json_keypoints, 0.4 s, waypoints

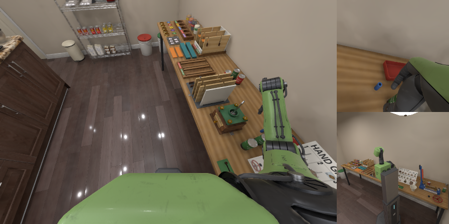R 451 -553 185, 0 0 -100, -38 -92 0, 19, tips 15 23 124, 15 71 125, 7 44 74, -10 41 65. Base. Head 0 58. Camera 119 -1 736, 53 0 -85, 0 -100 0
{"arm": {"points": [451.0, -552.7, 304.6, 458.9, -535.0, 184.6, 443.9, -571.3, 184.7], "thumb": [14.7, 23.2, 124.4], "index": [15.2, 71.0, 125.1], "middle": [6.7, 44.0, 73.7], "ring": [-9.9, 40.7, 65.5]}, "base": [0.0, 0.0, 0.000], "head": [0.000, 1.011]}

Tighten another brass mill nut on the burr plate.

{"arm": {"points": [455.5, -477.9, 279.2, 455.5, -458.9, 159.1, 456.2, -498.0, 159.3], "thumb": [14.9, 23.2, 124.4], "index": [15.1, 71.1, 125.1], "middle": [6.7, 44.0, 73.8], "ring": [-9.9, 40.7, 65.6]}}
